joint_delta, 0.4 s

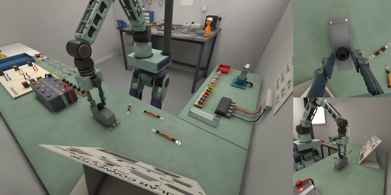R joints -21 36 -12 96 9 49 -91, 536 111 966, -1 0 -100, -99 -10 1, 42. Torso joints 407. Base. Camera 779 624 1406, -60 -50 -62, -61 79 -4

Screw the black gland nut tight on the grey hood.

R562493582502436495169481 B500500500
